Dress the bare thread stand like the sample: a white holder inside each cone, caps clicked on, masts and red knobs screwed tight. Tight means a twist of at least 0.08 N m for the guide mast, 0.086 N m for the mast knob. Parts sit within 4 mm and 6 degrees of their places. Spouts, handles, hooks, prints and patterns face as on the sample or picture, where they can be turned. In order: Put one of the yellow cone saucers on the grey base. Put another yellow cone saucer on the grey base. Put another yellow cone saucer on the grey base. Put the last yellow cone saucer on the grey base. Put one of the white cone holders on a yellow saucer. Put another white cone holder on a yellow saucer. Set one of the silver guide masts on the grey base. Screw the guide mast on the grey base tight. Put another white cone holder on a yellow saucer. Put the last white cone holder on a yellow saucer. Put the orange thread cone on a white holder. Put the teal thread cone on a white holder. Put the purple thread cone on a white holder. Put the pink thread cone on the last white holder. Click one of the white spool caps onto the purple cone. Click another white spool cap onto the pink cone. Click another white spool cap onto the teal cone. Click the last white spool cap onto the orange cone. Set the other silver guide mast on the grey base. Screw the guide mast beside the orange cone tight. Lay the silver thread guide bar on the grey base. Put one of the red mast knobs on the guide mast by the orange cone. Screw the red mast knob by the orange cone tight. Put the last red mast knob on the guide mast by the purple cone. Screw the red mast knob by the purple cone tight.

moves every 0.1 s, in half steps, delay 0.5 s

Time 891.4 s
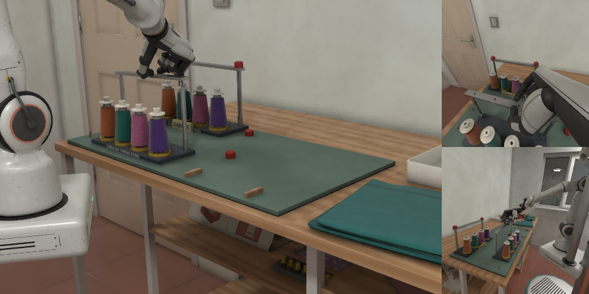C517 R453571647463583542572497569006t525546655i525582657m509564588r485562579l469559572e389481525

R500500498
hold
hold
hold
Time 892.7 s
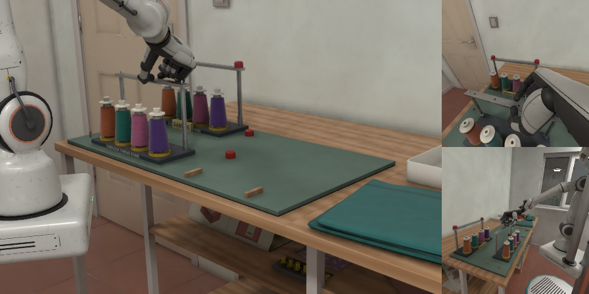C517 R453574647461580545572497569006t525546655i525582657m509564588r485562579l469559572e391481527

Rt500505498i501496498
Rt500499500i500501500
R498504498t499498500i499502500
R498502498t499498500i499503500
R498498498t500497500i499503500
Rt500495500i499507500m500499503r500499502l500499502
Rt499491501i498511500m500499508
Rt499494500m500499508r500497508l501497507
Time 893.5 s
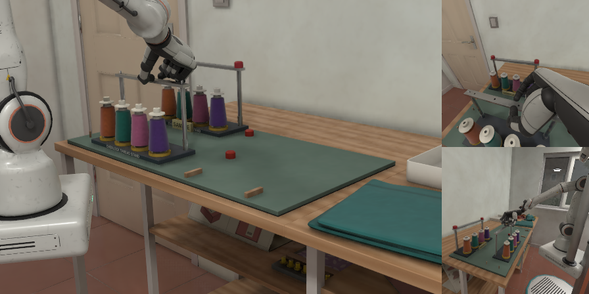C517 R453574647461581544572497569007t525545655i526582657m509564588r485562579l469559572e391481527

Rt500498499i500505499m500500509r500498505l501499504
Rt500501499i500501499m499500508r500498509l501498507
R502486496500498500500m499499507r500499507l501499506
R504462496r500499506l501499506
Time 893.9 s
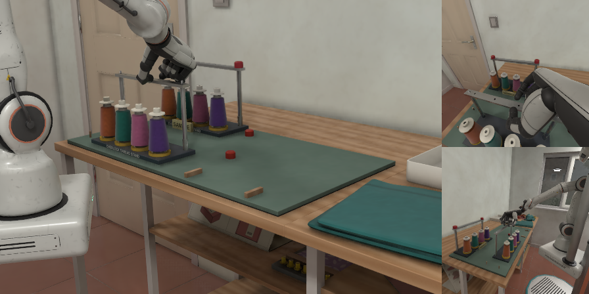C517 R453574647461581544572497569014t525541655i525589657m509563590r486561580l468559573e391481527

R523452486496490496500m500500502
R549460471491480491500r500500501
R551478471491480491500
R526492484
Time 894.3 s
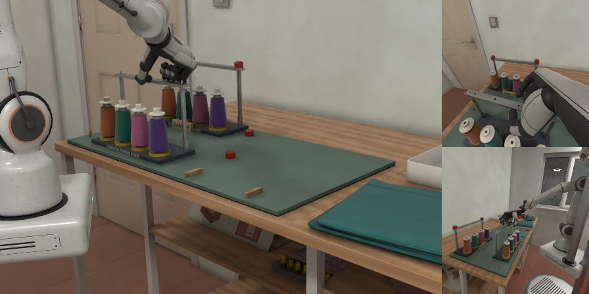C517 R453574647461580544572497569021t524537654i524596656m509563602r486558589l469556580e391481527

R505498494
hold
hold
Rt500499502i500502504m500500502
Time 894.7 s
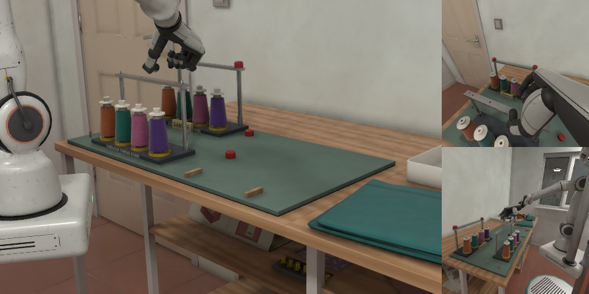C517 R460566642460584538565497576021t524537654i524596656m509562605r486557593l470556585e391481528

Rt500490512i498514515m499501519
Rt500473522i500531521m498516548
Rt501456518i505543515m497558565
Rt499460507i510533504m499576548
Rt497477499m501560520
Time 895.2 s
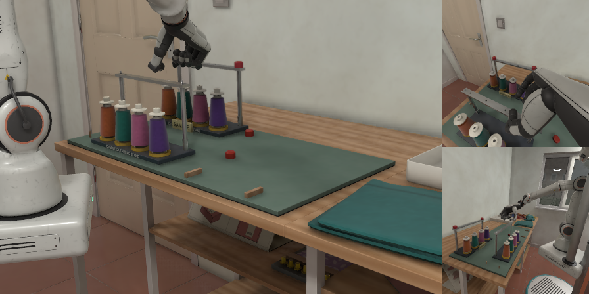C517 R461565641460584536563497578021t524537654i524596657m509562605r486557593l470556585e393481530

Rt497491498i505505499m503534502
hold
hold
R502500496498500500500t500502500i501499500m501499500
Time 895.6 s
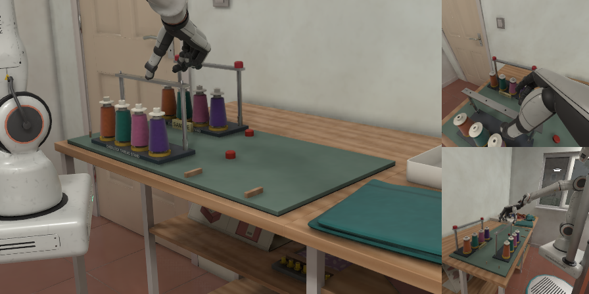C517 R461565641460584536563497578098t524499678i526639679m506599670r486557593l470556585e393481530

R511506493496494498500t500507501i501491501m500492500
R519514488497490494500t500512501i500486501m500487500
R526520484495486491500t500515501i500487500m500488500
R530522481493484491500t500513500i500489500m500488500
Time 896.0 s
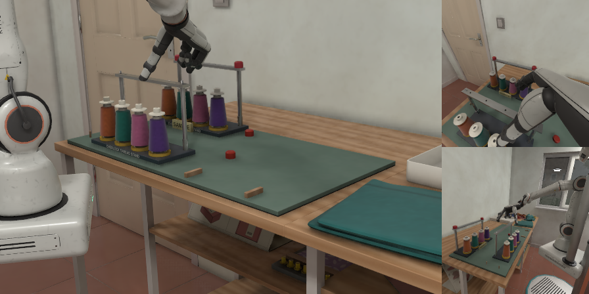C517 R461565641460585536563497578136t521485675i533648677m508648678r486557593l470556585e393481530

R534524479493482491500t500512500i500489500m500488500
R536526479493482489500t500513500i500488500m500488500
R538526478493482489500t500513500i500489500m500488500
R537526475493480487500t500511500i500488500m500488500
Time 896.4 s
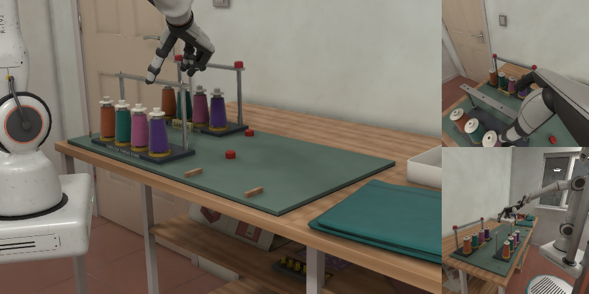C517 R464568640461587531559497581121t522495677i534636678m509638678r486557593l470556585e395481531

R537526475495480487500t500510500i500488500m500488500
R536526477495480487500t499496500i500488500m500488500
R538526478495482487500i500488500m500488500
R537526475493480487500i500488500m500488500
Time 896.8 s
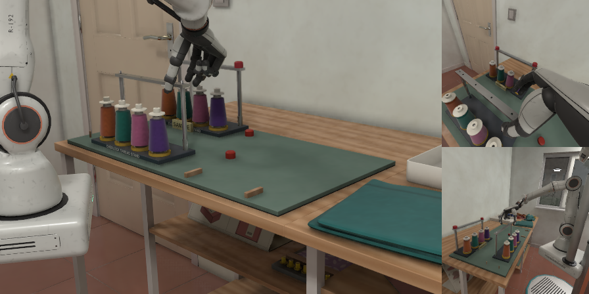C517 R472574635464591521547498588088t522512677i534621678m509622678r486557593l470556585e402481536

R537524475495480487500i500494500m500495500
R539522476497480488500i500496500m500495500
R537524473497482486500t501509499i500497499m500498499l501500499
R537524473497482486500t500505500i500499500m500498500l501500500
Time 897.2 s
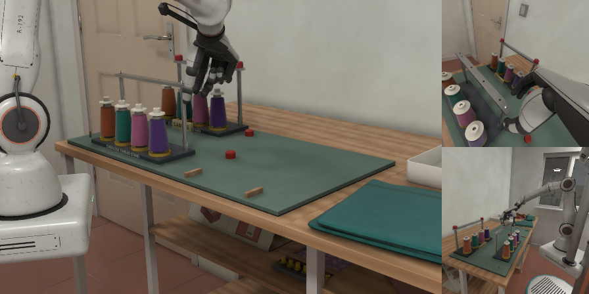C517 R481580630470595512533498594067t521518677i534605678m509607678r486557593l470556585e410482540

R537522475497480486500t500509500
R537524473497480486500t500510500
R537522473497482486500t500515500
R535524473499482486500t500513500
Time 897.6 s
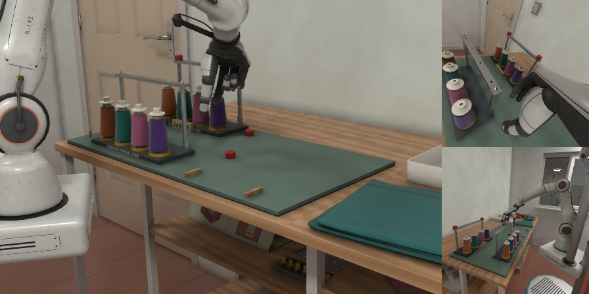C517 R489586624477597505518499598062t521513677i534596678m509597678r486557593l470556585e417484543

R528528479499480488500t500508499i499496499m500495499r500500499l500500499
R520534484499482488500t500501500i500500499m500499500r500500501l500500501
R511536489501484488500t500501500i500499500l500500501
R507532491501488490500t501510498i500497499m500497499r500500498l500500498
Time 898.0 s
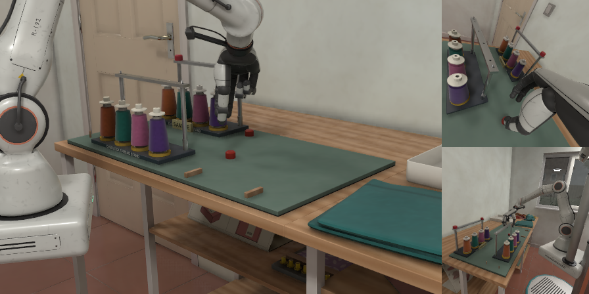C517 R498591618487599501504500600049t522526676i534596678m509596678r486557593l470556585e423487545

R503530492t500501500i500501500m500501500r500499500l500500499
R500524496500498498500t499499501r500500501
R498514498i500503501r500500501l501500501
hold
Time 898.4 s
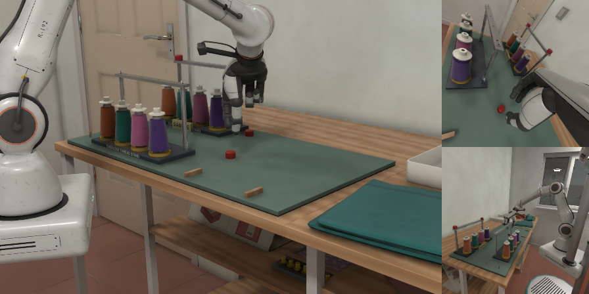C517 R504598615497600499490500599037t522536676i533594677m509594677r486557594l470555585e429489546

hold
hold
hold
R488512501
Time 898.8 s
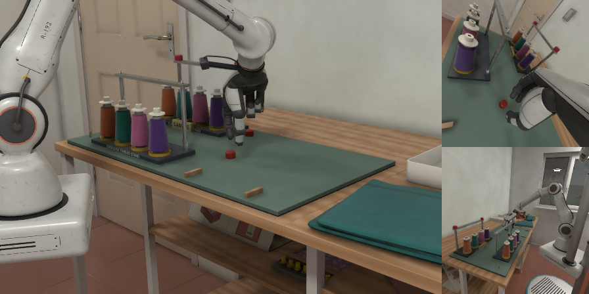C517 R505605614500600500485500599036t521538676i533595677m509595677r486557594l469555584e432490547

R477526506500498500500
R477530506
R483528504
R490526499
R496522498
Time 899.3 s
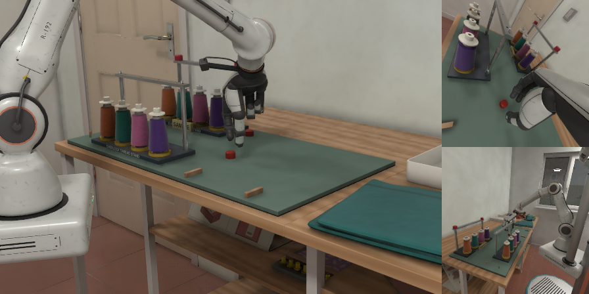C517 R505605614500600500485500599037t521537677i533595678m509595677r486557594l470556584e432490547

R500512498
hold
hold
hold
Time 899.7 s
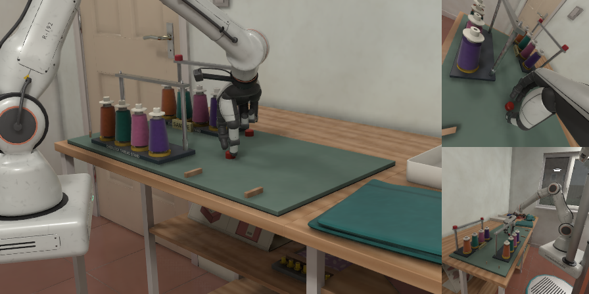C517 R501612615500600499484501599037t521537677i533595678m509595677r486557594l470556584e432491548

R498498498t500507500i500495500m500495500
R498500498t500513500i500489500m500490500
Rt500513500i500488500m500489500
Rt500503499i500499500m501500500
Rt501507497i500499499m500500499r500500499l500500499
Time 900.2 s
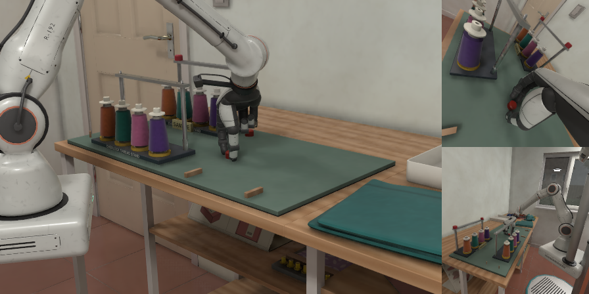C517 R501615615500600499484501599037t521537677i533595678m509595677r486557594l470556584e434492549

Rt502514495i499495498m500496498r500500496l500500496
Rt502519494i499491497m499492497l501500496
Rt501511497i499493498m500495498r500500496l501501496
R498496498r500500496l501501496
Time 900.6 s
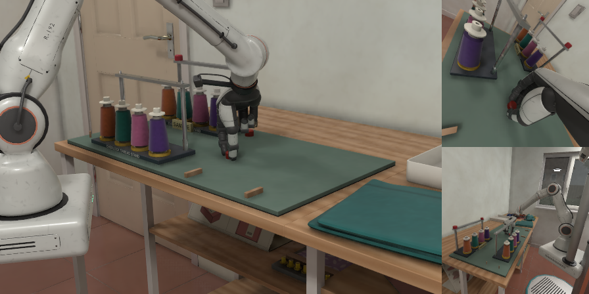C517 R501614615500600499484501599020t521545678i534586679m509586678r486557594l470556584e434491549

R498478498r500500496
R498456502500498500500r500501496l500501497
R492434517500492498500t501511497r500501496l500501497
R485424535500486500500r500501496l500501497
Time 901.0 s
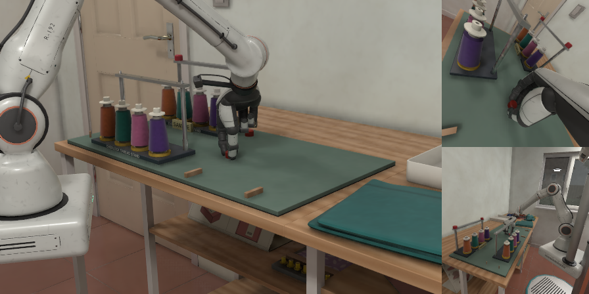C517 R501615615500600499484501599017t521548676i534587678m509587677r486557590l470556581e434492549

R479418548500482500500t501513497i498492498m499494498r499501496l500501497
R476418556500478500500t501515495i498492497m499493497l500501498
R476420558500478502500t501516495i498491497r499502498l500501499
R476418560500478502500t502517495m500493497l500501499
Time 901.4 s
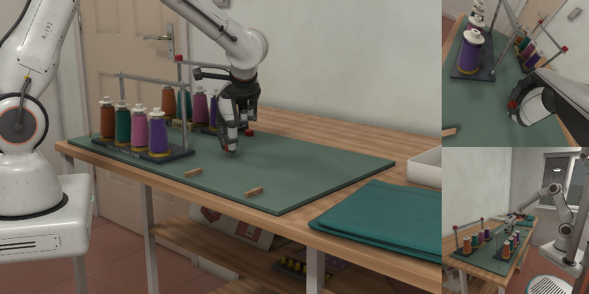C517 R501609616500600500483501599018t521548676i534587678m509587677r486557585l470557576e432490548

R474418560500478502500r500502499
R472420560500476502500
R466428561502472502500
R456438564502470500500
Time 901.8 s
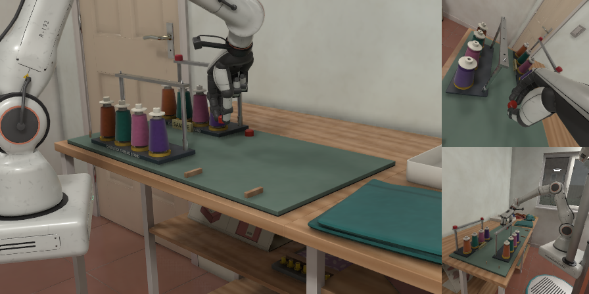C517 R497591627501600500469501595017t521548676i533587678m508586677r486558581l469559573e428489549

R445452565500468500500
R440466560500466502500
R436482556502466502500
R432492554502464502500
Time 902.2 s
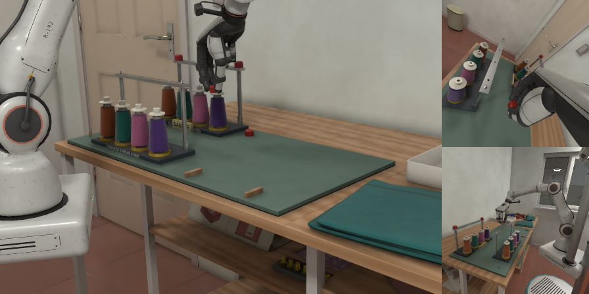C517 R492574640501600499453501588017t521548676i533587678m509586677r486560580l469560572e428490554

R431496550500464502500
R429496545500466502500
R425494543502466502500
R422492539502466500500t501516495i499490497m500492497r500501499
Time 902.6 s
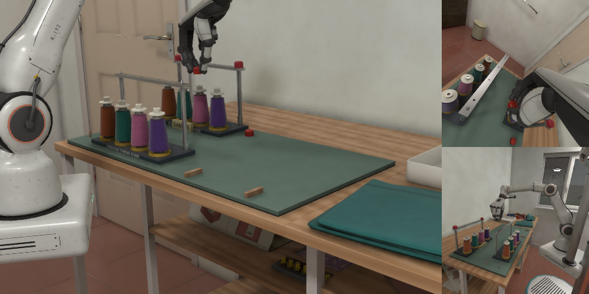C517 R480565655501600499432501574017t521548676i533587678m509586677r486560580l469560572e430494563

R417490530500466500500
R411486526500466502500
R408484519500466502500
R404482513500466502500
